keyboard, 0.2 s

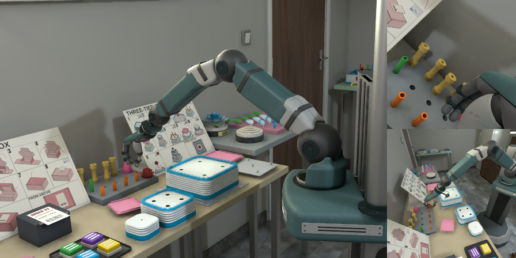R -251 536 1620, -9 99 8, -77 -12 62, 21, tips 15 29 124, 24 65 125, 7 65 125. Base. Camera 1413, -1 25 97, 100 5 0

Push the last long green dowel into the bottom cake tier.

> a47 f1 s15 q3
